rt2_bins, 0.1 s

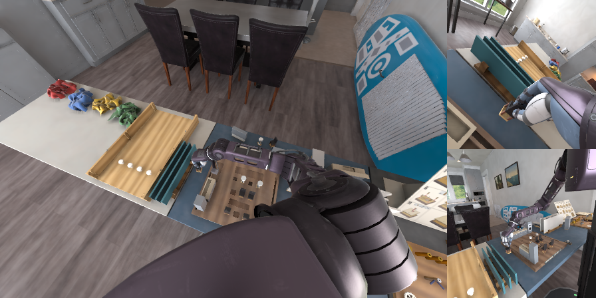R 445 -59 103, 5 5 -100, 62 78 7, 2, tips 13 32 104, 20 46 106, 5 46 105, -8 34 52, -17 34 47. Base. Head -25 58. Camera 113 -31 748, 48 -22 -85, -42 -91 0

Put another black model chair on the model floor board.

0 123 125 140 127 128 139 255 128 128 128 128 128 128 128 128 128 128 128 127 128 128 128 128 128 128 128 128
